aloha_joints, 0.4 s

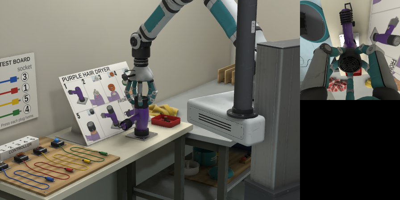R joints -8 38 94 0 48 47, 632 85 155, 0 0 -100, 78 -62 0, 53, tips 0 -34 145, 32 -11 146, 21 28 145, -20 29 145, -33 -11 146. Torso joints 777. Camera -1031 1162 706, 80 -54 -27, -56 -83 0
[-0.145, 0.662, 1.639, 0.003, 0.837, 0.817, 0.33, 0.000, -0.034, 0.145, 0.032, -0.011, 0.146, 0.021, 0.028, 0.145, -0.020, 0.029, 0.145, -0.033, -0.011, 0.146, 0.777]

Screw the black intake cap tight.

[-0.145, 0.660, 1.640, 0.002, 0.840, 1.651, 0.24, 0.000, -0.014, 0.136, 0.004, -0.001, 0.131, 0.003, 0.004, 0.130, -0.003, 0.004, 0.130, -0.003, -0.001, 0.130, 0.778]
